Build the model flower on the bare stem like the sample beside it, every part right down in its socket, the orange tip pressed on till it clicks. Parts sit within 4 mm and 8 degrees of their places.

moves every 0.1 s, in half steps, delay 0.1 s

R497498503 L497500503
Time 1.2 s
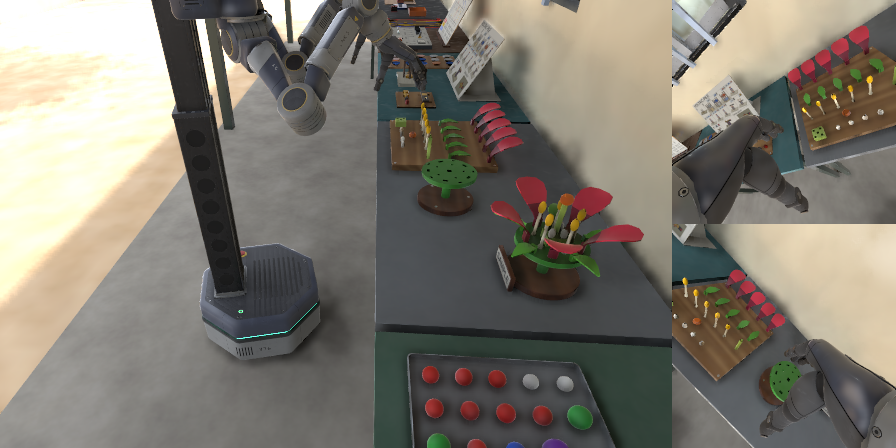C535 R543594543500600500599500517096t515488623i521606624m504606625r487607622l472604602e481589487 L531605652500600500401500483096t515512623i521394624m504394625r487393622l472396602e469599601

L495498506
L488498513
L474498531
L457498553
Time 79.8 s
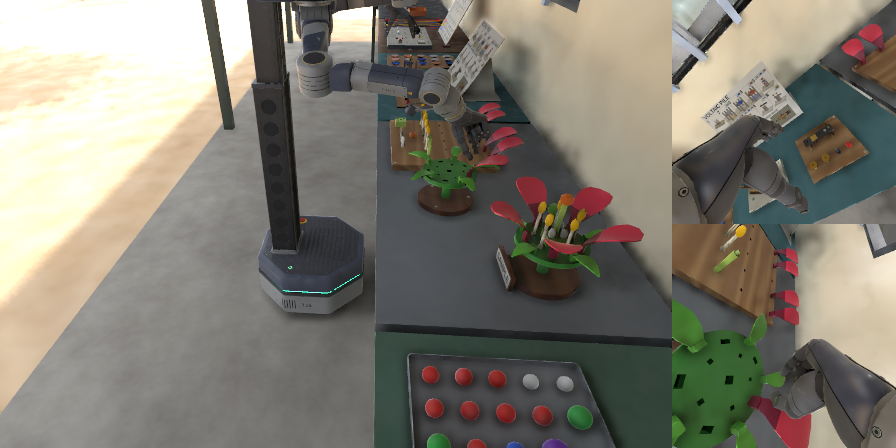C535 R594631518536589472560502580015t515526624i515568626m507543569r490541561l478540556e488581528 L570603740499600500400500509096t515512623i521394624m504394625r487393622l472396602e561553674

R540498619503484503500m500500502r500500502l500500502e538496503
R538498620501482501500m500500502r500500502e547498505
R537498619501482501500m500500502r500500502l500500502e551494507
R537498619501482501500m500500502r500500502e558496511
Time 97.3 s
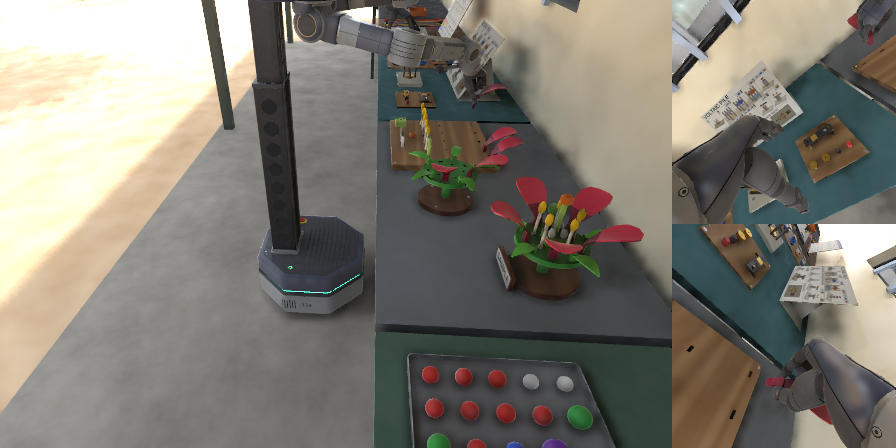C535 R628637637536593489527500596003t515535624i516560625m506544565r490541557l479540552e549572564 L570603740499600500400499509096t515512623i521394624m504394625r487393622l472396602e561553674

R452460425500558500500e463434452
R453474424500560500500e465450462
R453486415499566499500r500502499e466470466
R451494408499572499500e468488467
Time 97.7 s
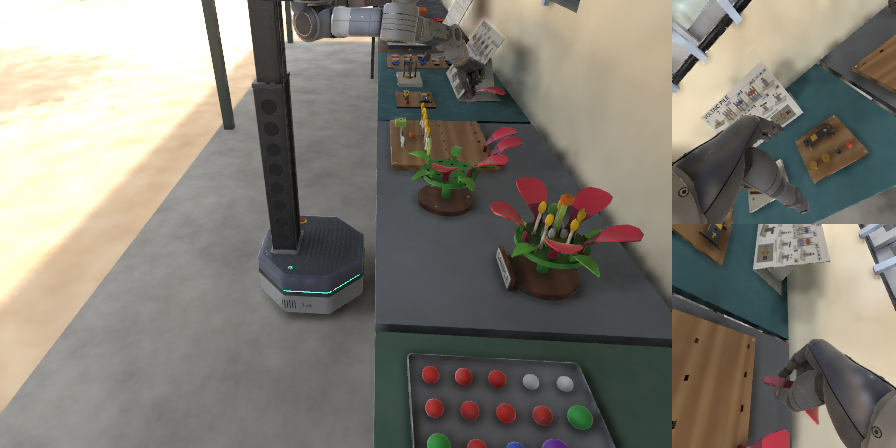C535 R618627619530592475565500576003t515535624i516560625m507545563r490542556l478541551e541556553 L570603740499600500400500509096t515512623i521394624m504394625r487393622l472396602e561553674

R450496404499574499500e474494475
R448498403497574500500e477498478
R450500401496574499500e483498486
R451500403496574499500e484498485
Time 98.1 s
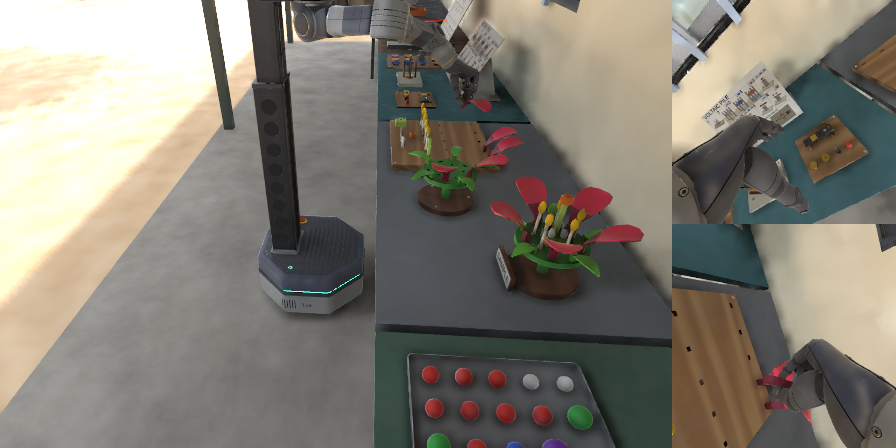C535 R606626595511591461597500526003t515535624i516560625m507545563r490543556l478541551e533554545 L570603740499600500400499509096t515512623i521394624m504394625r487393622l472396602e561553674

R450500401496574502500e485500486
R450500401497574503500e487500491
R448502400497574503500e485504489
R448500400497574503500e485504489
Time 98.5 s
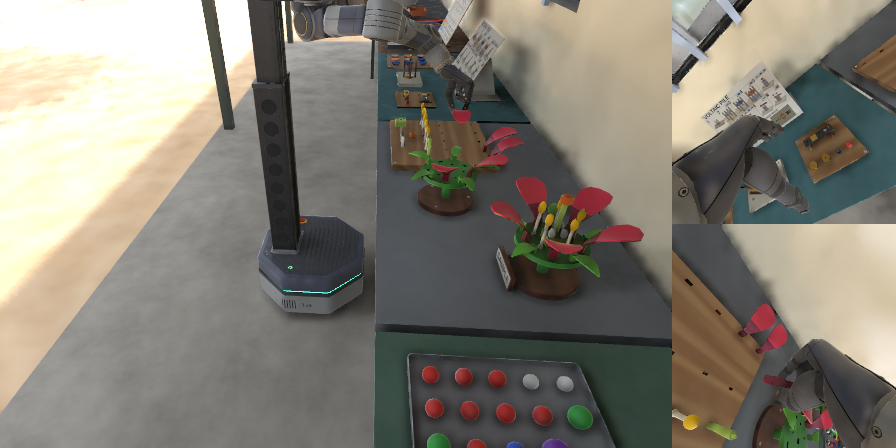C535 R596626576491591459598499478003t515535624i516560625m507545563r490543556l478541551e529553542 L570603740499600500400499509096t515512623i521394624m504394625r487393622l472396602e561553674

R450500399497574503500
R448500397497574503500
R447500399497572503500e478508485
R447500399499572504500e481508488
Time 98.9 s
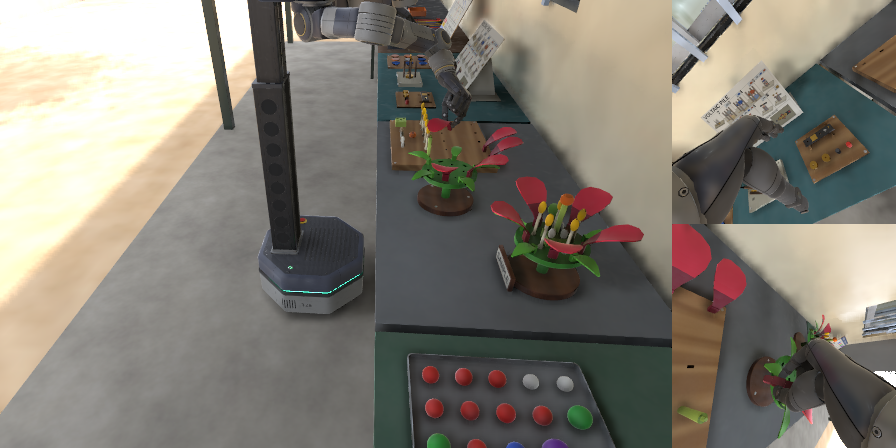C535 R584626553470590468572499430003t515535624i516560625m507545563r490543556l478541551e524555538 L570603740499600500400500509096t515512623i521394624m504394625r487393622l472396602e561553674

R448498397499572504500e481512488
R448502400499572504500e481518488
R451512406499566504500e488522492
R456522415497558503500e494528495
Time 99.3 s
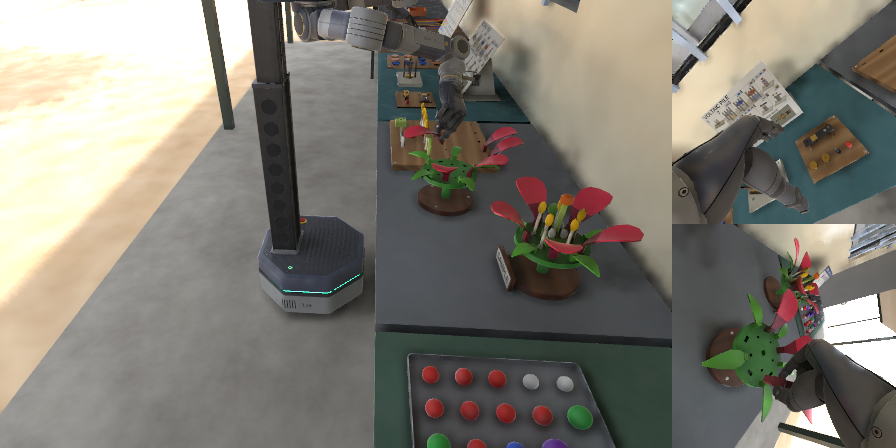C535 R573627531455589489525500403003t515535624i516560625m507545563r490543556l478541551e519557535 L570603740499600500400500509096t515512623i521394624m504394625r487393622l472396602e561553674

R467536442499540501500e501530499
R480540468499524501500
R491530489
R497516500
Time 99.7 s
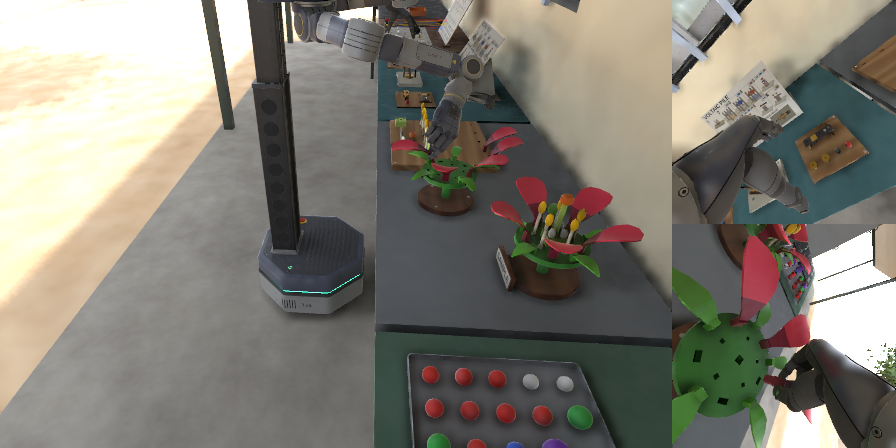C535 R566634518452588504492500400003t515535624i516560625m507545563r490543556l478541551e518563534 L570603740499600500400499509096t515512623i521394624m504394625r487393622l472396602e561553674

R499506501499500499500
hold
hold
hold
